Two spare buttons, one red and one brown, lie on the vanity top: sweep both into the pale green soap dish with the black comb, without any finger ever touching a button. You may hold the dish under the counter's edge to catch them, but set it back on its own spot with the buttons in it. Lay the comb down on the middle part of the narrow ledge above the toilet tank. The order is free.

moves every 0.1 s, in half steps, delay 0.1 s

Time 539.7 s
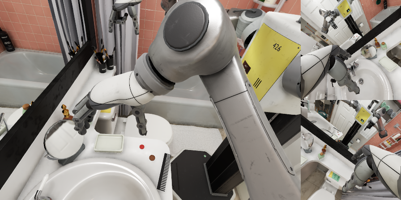C542 R481558424500600500400500498063t510496634i516603636m507547580r489543572e545546496 L492566305499600499600501491102t509507634i525389635m506388635r489389631e565561243

R523532488498462500500t502510499i500490495 L503558537490530510500
R522532490498462502500t502509496i500490492 L503562539490532510500t500501500
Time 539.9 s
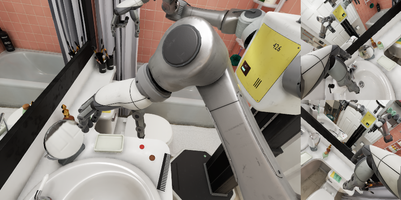C542 R483562422500600501401500485052t511503634i516595635m507547580r489543572e546548497 L491572308495600496598504481101t509508633i525393636m506389635r489388631e566564243

R523532488498462502500t502510493i500490490 L502564541490534510500r500501500
R525532488500462500500t502510490i500491492 L502564541492534511500
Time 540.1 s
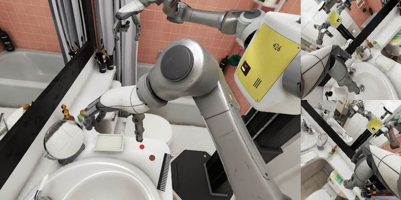C542 R485565421500600500404500471042t512509632i516588629m507547580r489543572e548551500 L491579312491599492595507469101t509509633i525394637m506389635r489388631e567568244

R525534486500462500500t502510492i500496496 L503564539492532511500
R523534486498462500500t501504496i500496499 L503564539492532511500
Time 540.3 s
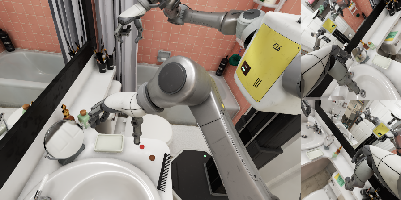C542 R487569420500600501409500458032t514516625i516582624m507547580r489543572e550553501 L491585317486599491590509457101t509509633i525394637m506389635r489389631e569573245

R523532488498462500500t500501498 L503564539492534513500
R523532488498462500500t500500499 L503562539492534513500
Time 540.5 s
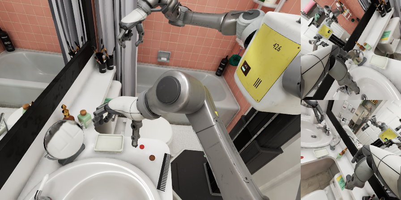C542 R489573418500600500416500446028t514519623i517580624m507547580r489543572e552556503 L491592321481598489584511446101t509508633i525394637m506390635r489389631e570577246

R523532488500462500500t500501499i500499500 L503562539490532510500
R523532486500462500500t500503500 L501564537490532510500
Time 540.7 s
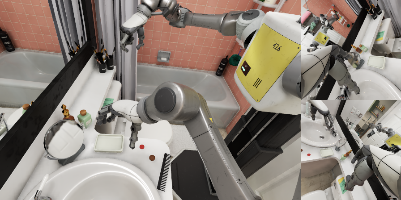C542 R492576416500600500425500434028t514519622i517579624m507547580r489543572e553558504 L490599325475596488576512436101t509508633i525394637m506390635r489389631e571581247

R523534486498462500500t500501500i500498499 L501564537492532511500
R523534486498462498500t500505500i501493498m500500498r500501498 L503564539492534511500
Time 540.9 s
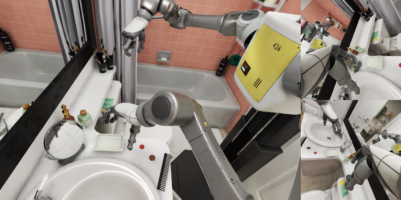C542 R494580415499600500435500424027t515520622i517579624m507547580r489543572e554560504 L490606328470595488567512427101t509508633i525394637m506390635r489389631e572584248

R523532488500462498500t500501500i500500499m500499500r500500499 L503566537490534510500
R523530486500462500500t500502500i500499500m500499500 L503564537492532511500
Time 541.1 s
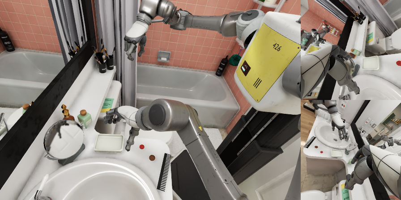C542 R496584414500600500446500416023t515522622i517575622m507547579r489544571e555562504 L490613333465593488557511419101t509508633i525394637m506390635r489389631e573588249

R523532486498462500500i499504501m500500501r500500501 L501564537492532511500
R523534486498462500500 L501562537492532511500
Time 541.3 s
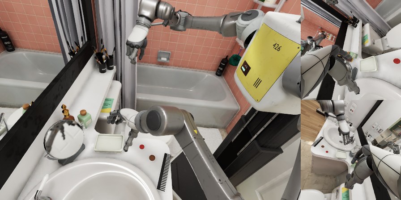C542 R498587412500600500458500409023t515522622i517577623m507546580r489543571e555563504 L490620337461591490547510412101t509508633i525394637m506390635r489389631e573590251

R523534486500462500500 L503564537492534511500
R523532486500462500500 L503564537490534510500
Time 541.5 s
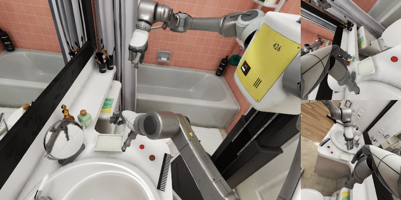C542 R500591410500600499472499404024t515523622i517578623m507547580r489544571e555565503 L489627341456589492536509407101t509508633i525394637m506390635r489389631e573592252

R523530486500462500500 L502560535490532510500
R523532486500462500500 L502556533492530511500
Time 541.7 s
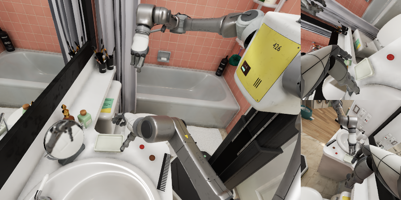C542 R503594409500600500485499401024t515523622i517579623m507547580r489544571e555567502 L489634345452587494524506403101t509508633i525394637m506390635r489389631e572594254

R523534486500462498500 L501542525495522507500
R523532486500462498500 L501528514497514504500
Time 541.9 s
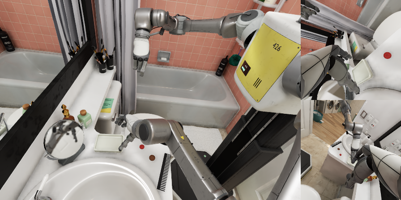C542 R505598408500600500499500400024t515523622i517579623m507547580r489544571e554568501 L489639348448585496513504401101t509508633i525394637m506390635r489389631e571595256

R523532486500462500500 L503512507500508502500
R523532486500462500500 L504502503
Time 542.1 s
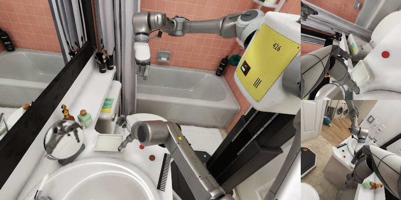C542 R507602406500600500513500401024t515523622i517579623m507547580r489544571e553570499 L489642349447585498509503400101t509508633i525394637m506390635r489389631e570595257

R523532484500462500500
R523532486500462500500
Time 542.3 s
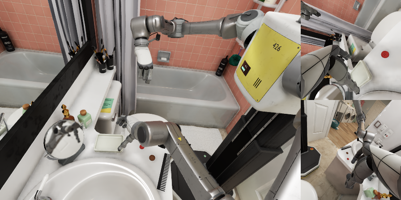C542 R509605404500600499527499404024t515523622i517579623m507547580r489544571e551572496 L489642349447585498508503400101t509508633i525394637m506390635r489389631e570595257

R523532486500462500500
R523532486500462500500
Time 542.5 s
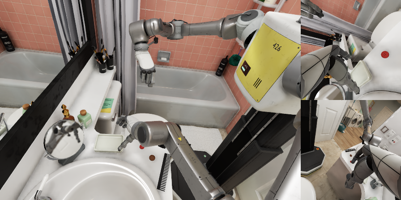C542 R511609403500600499540499409024t515523622i517579623m507547580r489544571e550573494 L489642349447585498508503400101t509508633i525394637m506390635r489389631e570595257

R523532486500462500500
R523532486502462500500
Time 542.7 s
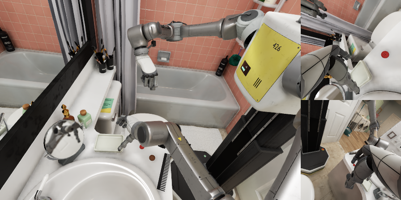C542 R513613401500600499553499415024t515523622i517579623m507547580r489544571e549575491 L489642349447585498508503400101t509508633i525394637m506390635r489389631e570595257

R523532486502462500500
R523532486500462500500
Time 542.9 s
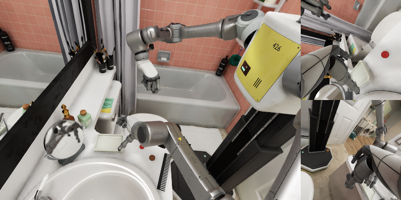C542 R516616400500600500564500423024t515523622i517579623m507547580r489544571e547576488 L489642349447585498508503400101t509508633i525394637m506390635r489389631e570595257

R523534486500462500500
R523532486500462500500
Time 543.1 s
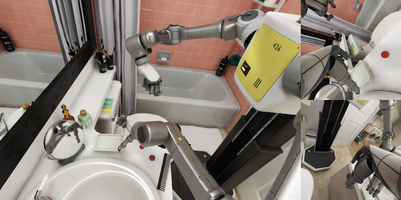C542 R518620398500600499575499433024t515523622i517579623m507547580r489544571e546578484 L489642349447585498509503400101t509508633i525394637m506390635r489389631e570595257

R523532486502462500500
R523532486502462500500
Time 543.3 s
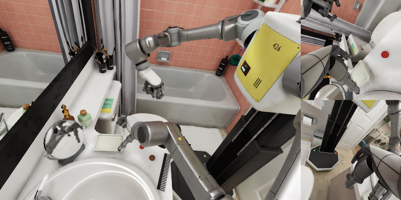C542 R520624397500600499583499445024t515523622i517579623m507547580r489544571e545579481 L489642349447585498509503400101t509508633i525394637m506390635r489389631e570595257

R523532486500462500500
R521530488500464500500
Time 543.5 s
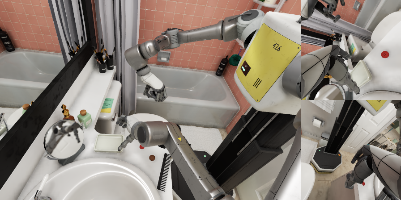C542 R522627395500600500590500457024t515523622i517579623m507547580r489544571e543581477 L489642349447585498509503400101t509508633i525394637m506390635r489389631e570595257

R516522491500474500500
R513512494500482500500
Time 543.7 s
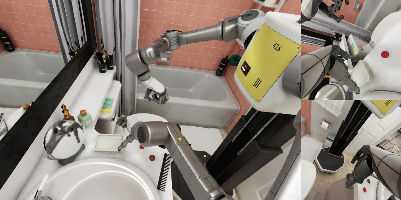C542 R524631394501600500595499468024t515523622i517579623m507547580r489544571e542582473 L489642349447585498509503400101t509508633i525394637m506390635r489389631e570595257

R508504500
hold
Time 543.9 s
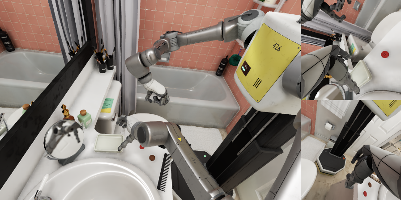C542 R525632393501600500596499473024t515523622i517579623m507547580r489544571e542583472 L489642349447585498508503400101t509508633i525394637m506390635r489389631e570595257

hold
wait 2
R504498503 L504496503
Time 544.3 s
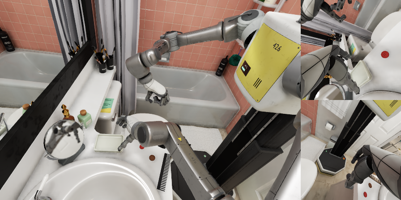C542 R525632393501600500596499473024t515523622i517579623m507547580r489544571e542583471 L489642349447585498508503400101t509508633i525394637m506390635r489389631e570595257

hold
hold
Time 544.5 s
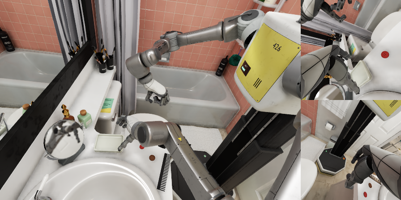C542 R525632393501600500596499473024t515523622i517579623m507547580r489544571e542583471 L489642349447585498508503400101t509508633i525394637m506390635r489389631e570595257

hold
L491508502
L479520502
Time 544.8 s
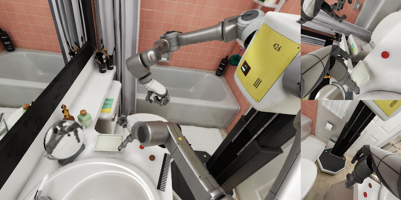C542 R525632393501600500596499473024t515523622i517579623m507547580r489544571e542583472 L489642349447585498508503400101t509508633i525394637m506390635r489389631e570595257

L461536503498498502500
L451548503
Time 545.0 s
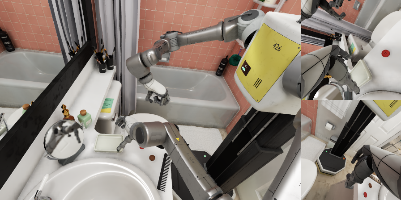C542 R525632393501600500596499473024t515523622i517579623m507547580r489544571e542583472 L487644350447585499508504400101t509508633i525394637m506390635r489389631e569595258

L457550504
L471542501
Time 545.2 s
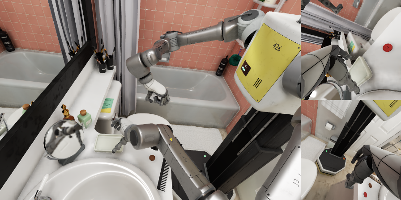C542 R525632393501600500596499473024t515523622i517579623m507547580r489544571e542583472 L481649350447585497509503400101t509508633i525394637m506390635r489389631e566597261

L484532501
L492524500
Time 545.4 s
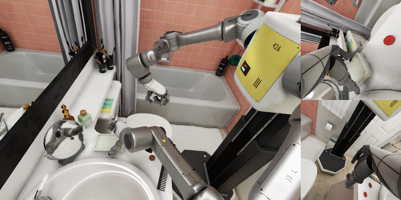C542 R525632393501600500596499473024t515523622i517579623m507547580r489544571e542583472 L478654350447585497509502400101t509508633i525394637m506390635r489389631e565598264

L498514502
hold
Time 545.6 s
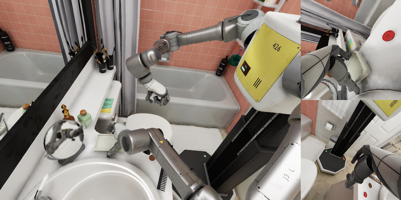C542 R525632393501600500596499473024t515523622i517579623m507547580r489544571e542583472 L476657350447585497509503400101t509508633i524393636m506390635r489389631e564599265

Li501496499
Li501495498
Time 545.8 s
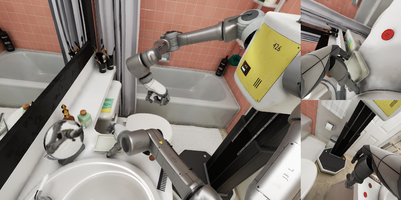C542 R525632394501600500596499473024t515523622i517579623m507547580r489544571e542583472 L476658350447585497509503400101t509508633i524393636m506390635r489389631e564599265

Lt500498500i500494498m500502500r500502500
Lt501494500i500497499m500505500r500505500
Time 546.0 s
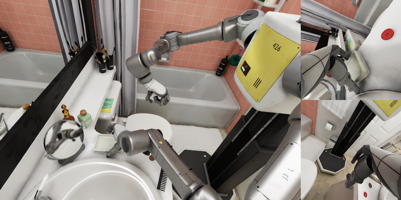C542 R525632393501600500596499473024t515523622i517579623m507547580r489544571e542583472 L476658350447585497509503400102t509508633i525391636m506390635r489389631e564599265

Lt501491500m500508500r500508500
Lt502490500m500510500r500510500
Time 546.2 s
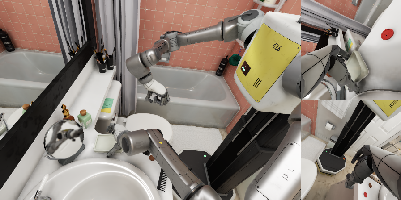C542 R525632393501600500596499473024t515523622i517579623m507547580r489544571e542583472 L476658350447584497509503400099t509506634i525390636m506391635r489391631e564599265

Lt500496500i500502500m500501500r500503500
Lt500483501i500511502m500504500r500501500
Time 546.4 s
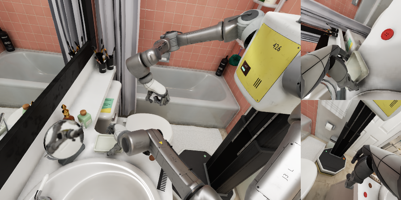C542 R525632393501600500596499473024t515523622i517579623m507547580r489544571e542583472 L476658350447584497509503400091t510500634i525389635m506397635r489397631e564599265

Lt501466499i499520503m500509500
Lt503453495i499524503m500513500
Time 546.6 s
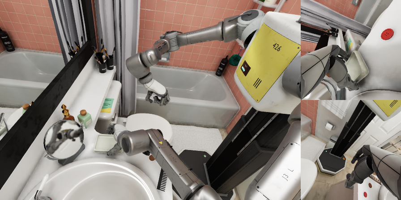C542 R525632393501600500596499473024t515523622i517579623m507547580r489544571e542583472 L476658350447584497509503400088t510499634i525393637m506397635r489398631e564599265

Lt503453494i499522502
Lt503452493i499522501m500512499r500502500
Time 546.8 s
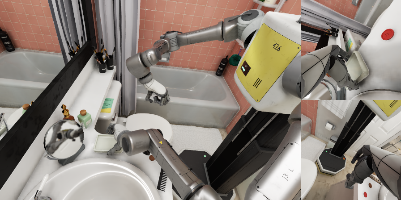C542 R525632394501600500596499473024t515523622i517579623m507547580r489544571e542583472 L476658350447584497509503400085t510499634i525396637m507400636r489398631e564599265

Lt503451493
Lt503452493
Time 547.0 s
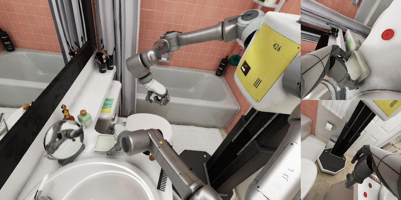C542 R525632393501600500596499473024t515523622i517579623m507547580r489544571e542583472 L476658350447584497509503400083t511497634i525398638m507398635r489399631e564599265

Lt503455493m499516499
L502496502t502456493
L504488503t502456493
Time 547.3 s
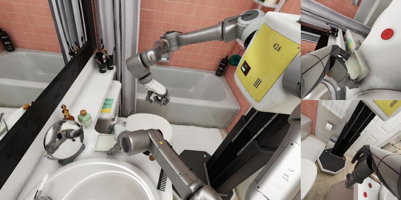C542 R525632393501600500596499473024t515523622i517579623m507547580r489544571e542583472 L476658350447584497509502400082t511496634i525398637m507397635r489400631e564599265

L506474501t502456493
L508454501t502456493
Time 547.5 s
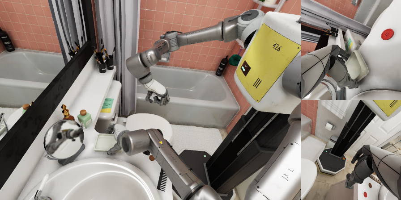C542 R525632393501600500596499473024t515523622i517579623m507547580r489544571e542583472 L476657350447585497509502400082t511495634i525398637m507397635r489400631e564599265

L508440501t502457494i499519501
L508446501t502458494m499516499
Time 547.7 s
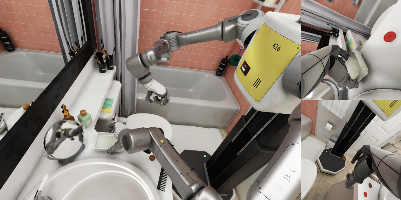C542 R525632393501600500596499473024t515523622i517579623m507547580r489544571e542583472 L477653350447584497509502400082t511495634i525398637m507397635r489400631e564597264

L506462501t502459494i499518501
L504480503t502458494
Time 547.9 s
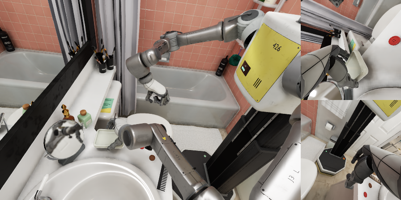C542 R525632393501600500596499473024t515523622i517579623m507547580r489544571e542583472 L477647350446584497509502400082t511495634i525398637m507397635r489400631e563595262

L502492500t502458494
Lt502459494
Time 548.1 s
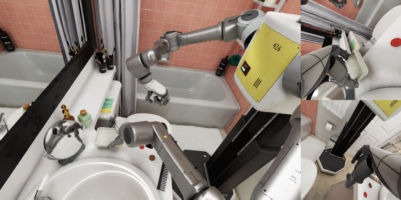C542 R525632393501600500596499473024t515523622i517579623m507547580r489544571e542583472 L478645350447584497509503400082t511495634i525398637m507397635r489400631e563594262

Lt502460495
L506496501t501461495i499517501
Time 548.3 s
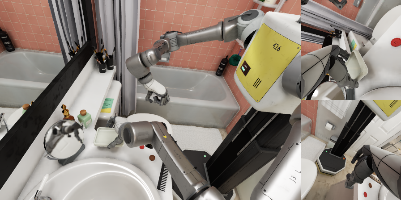C542 R525632393501600500596499473024t515523622i517579623m507547580r489544571e542583472 L477645350447585497509503400082t511495634i525398637m507397635r489400631e563594261

L518496499t501461495
L538498495t502459494i499518501
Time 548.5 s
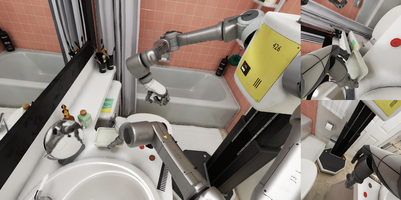C542 R525632393501600500596499473024t515523622i517579623m507547580r489544571e542583472 L478645350447585497509503400082t511495634i525398637m507397635r489400631e563594261

L567498490500502500500t502458494i499519501
L592498485t502458494
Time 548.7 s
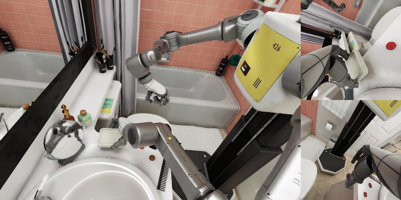C542 R525632393501600500596499473024t515523622i517579623m507547580r489544571e542583472 L483645349447585497509502400082t511495634i525398636m507396635r489400631e566594260

L607498481500504500500t501460495i499518502
L611500482t501461495i499517502
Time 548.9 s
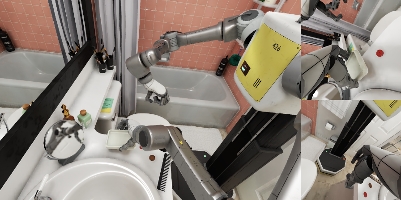C542 R525632393501600500596499473024t515523622i517579623m507547580r489544571e542583472 L493645347447584498508503400082t511495634i525398636m507396635r489400631e572595256

L611500482t501460495
L611500482500502498500t501458493i499520501m499518499
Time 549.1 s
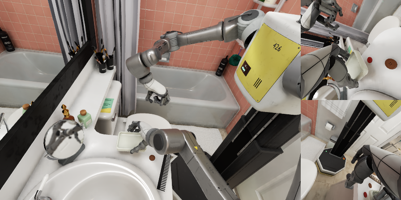C542 R526632393501600500596499473024t515523622i517579623m507547580r489544571e542583472 L504645345446584498507503400082t511495634i525397637m507396635r489400631e580596251

L611500484500504500500t502457493
L611500484500504500500t502457493e585502471
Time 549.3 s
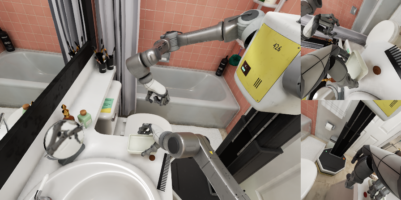C542 R525632393501600500596499473024t515523622i517579623m507547580r489544571e542583472 L516645343447585499506503400082t511495634i525398637m507396635r489400631e589597247

L611500482t501458493e588500474
R502498498 L613500483498504498500t501459494i499518501m499517499e589492472
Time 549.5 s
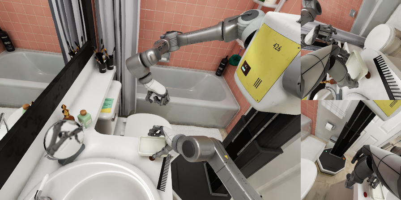C542 R525632393501600500596499473024t515523622i517579623m507547580r489544571e542583472 L527645341446584500505503400082t511495634i525398637m507396635r489400631e598597244

R507502487 L613502483t501461495m499517500e590488476
R510508467 L611502482500502500500t501462495i499517502e573462469
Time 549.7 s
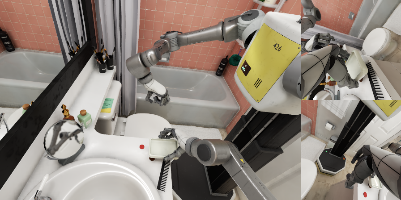C542 R525632393501600500596499473024t515523622i517579623m507547580r489544571e542583471 L539645339447585500504503400082t511495634i525397636m507396635r489400631e608597241

R516518438 L609502482500502500500t501463496m499516500e527422452
R520524414 L605508483500504500500t501463496e501412453
